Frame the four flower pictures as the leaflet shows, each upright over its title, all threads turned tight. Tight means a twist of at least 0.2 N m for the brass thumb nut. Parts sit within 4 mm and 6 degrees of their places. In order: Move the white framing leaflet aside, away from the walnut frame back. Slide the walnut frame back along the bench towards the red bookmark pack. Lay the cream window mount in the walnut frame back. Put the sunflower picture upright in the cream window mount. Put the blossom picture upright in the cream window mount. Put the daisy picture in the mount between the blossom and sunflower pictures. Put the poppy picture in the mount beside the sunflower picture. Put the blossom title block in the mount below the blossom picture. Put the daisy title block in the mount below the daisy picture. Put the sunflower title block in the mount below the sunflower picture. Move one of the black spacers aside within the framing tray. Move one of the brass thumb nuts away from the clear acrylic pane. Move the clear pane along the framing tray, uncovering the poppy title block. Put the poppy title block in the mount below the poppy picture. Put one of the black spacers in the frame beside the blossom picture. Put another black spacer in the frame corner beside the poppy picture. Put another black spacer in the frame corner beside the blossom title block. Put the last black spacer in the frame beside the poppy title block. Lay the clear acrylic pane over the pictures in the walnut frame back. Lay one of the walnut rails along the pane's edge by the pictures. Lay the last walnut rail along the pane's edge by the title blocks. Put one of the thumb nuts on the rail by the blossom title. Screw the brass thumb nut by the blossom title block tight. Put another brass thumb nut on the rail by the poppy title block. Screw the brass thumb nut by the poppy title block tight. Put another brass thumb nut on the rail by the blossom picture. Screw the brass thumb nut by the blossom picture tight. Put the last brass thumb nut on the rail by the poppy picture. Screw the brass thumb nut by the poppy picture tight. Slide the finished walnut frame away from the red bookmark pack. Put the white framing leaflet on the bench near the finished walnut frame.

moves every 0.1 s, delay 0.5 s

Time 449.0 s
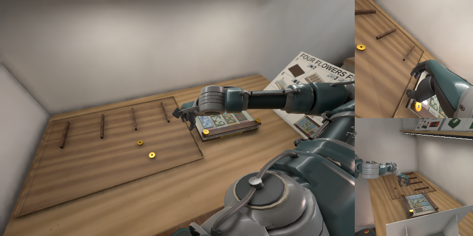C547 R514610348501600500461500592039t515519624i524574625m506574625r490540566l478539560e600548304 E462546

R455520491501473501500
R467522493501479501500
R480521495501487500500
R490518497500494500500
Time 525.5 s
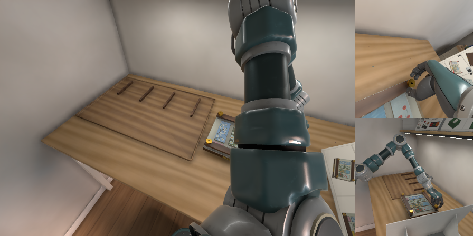C547 R616620345499600499594501533031t515523625i523570626m506570625r490540566l479539560e540512327 E462546

R499500498500454501500
R500500497500476501500
hold
hold
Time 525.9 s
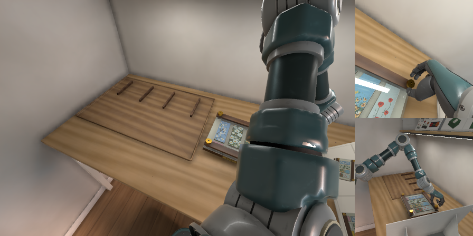C547 R617620346500600499543500590031t515523625i523570626m506570625r490540566l479539560e556510322 E462546

hold
hold
hold
R499500500
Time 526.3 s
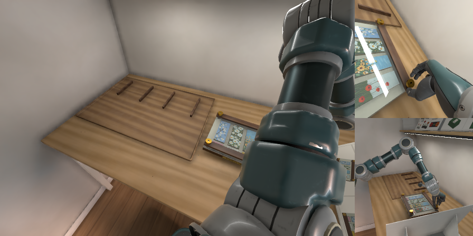C547 R616620345500600500483500599031t515523625i523570626m506570625r490540566l479539560e566515321 E462546

hold
hold
hold
R499499498500477500500
R498500496500454500500e520521500
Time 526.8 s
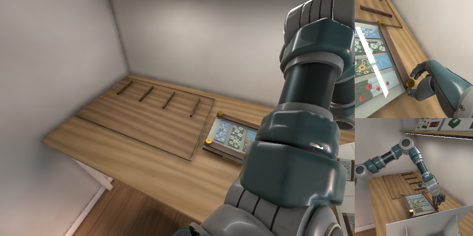C547 R617620345500600500483500599031t515523625i523570626m506570625r490540566l479539560e567515321 E462546

R499501495500446500500e522526501
R499500497500445500500e520526501
R498499498500445501500
R498499498500445501500
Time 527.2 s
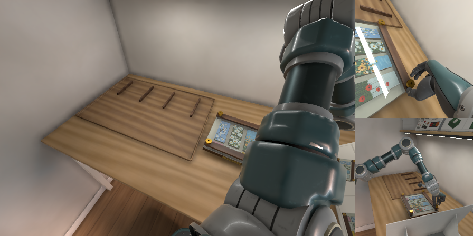C547 R616620346500600500480500598031t515523625i523570626m506570625r490540566l479539560e567515321 E462546

R499499498500445500500e510524503
R499499499500445500500e508519502
R499500499499446500500
R500499499500446500500e503506500
